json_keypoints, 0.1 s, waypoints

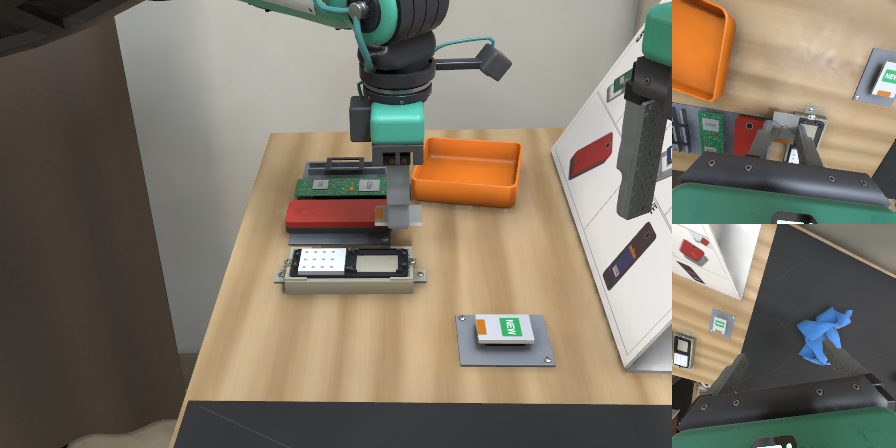R 561 -450 213, 0 0 -100, 0 -100 0, 110. L 581 -83 56, 1 1 -100, -53 -85 -1, 35. Camera 212 -684 452, 38 77 -51, 88 -47 -5
{"right": {"points": [560.8, -450.6, 333.2, 560.5, -385.4, 213.3, 560.6, -515.4, 213.1]}, "left": {"points": [580.1, -84.3, 176.3, 566.4, -106.3, 55.9, 595.3, -59.7, 56.6]}}

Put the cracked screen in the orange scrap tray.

{"right": {"points": [560.7, -450.4, 333.1, 560.5, -385.2, 213.1, 560.5, -515.2, 213.0]}, "left": {"points": [622.0, -59.0, 176.4, 617.7, -66.0, 56.2, 628.2, -49.0, 56.5]}}
